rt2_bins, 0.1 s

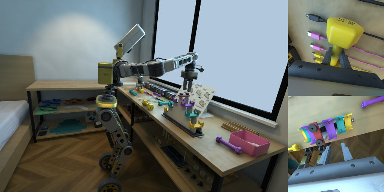R 461 -390 292, 0 0 -100, 14 -99 0, 35. L 417 705 27, 14 33 -93, -97 -15 -20, 25. Base. Camera -77 -1226 471, 27 93 -25, 96 -26 8

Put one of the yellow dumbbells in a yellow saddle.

0 128 128 128 128 128 128 175 128 123 136 129 128 125 255 128 128 128
